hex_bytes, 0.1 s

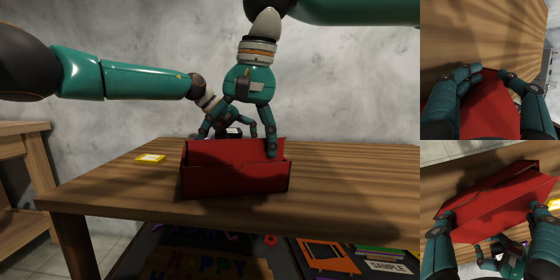R 55 80 295, -12 97 22, -95 -18 27, 126, tips 0 -75 145, 12 75 146, -12 74 147. L 121 122 438, 71 70 10, 70 -68 -21, 27, tips 0 22 146, 12 -21 146, -12 -22 147. Base. Head 3 14. Camera 195, 0 25 97, 100 0 0

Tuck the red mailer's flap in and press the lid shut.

8277FB82489B8188200008008008008007EE80B800800800800800800800800800CAB800800800800800800800800800800800800800800
